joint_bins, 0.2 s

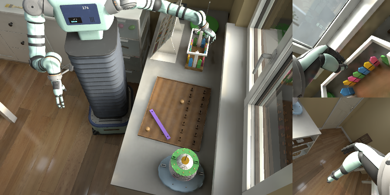R joints 33 14 -25 115 57 -133 87, 455 -100 338, 0 0 -100, 100 0 0, 81, tips 13 -10 103, 18 89 104, 3 90 105. L joints -42 32 57 81 60 -58 27, -31 760 189, 0 2 -100, -31 -95 -2, 4, tips 13 -30 105, 18 -46 106, 3 -47 105. Torso joints 412. Base. Camera 1124 334 1405, -52 -1 -85, 3 100 -3

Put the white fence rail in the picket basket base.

128 128 128 128 128 128 128 255 128 128 128 128 128 128 128 128 128 134 126 124 117 123 139 120 0 128 128 128 128 128 128 128 128 128 128 128 128 128
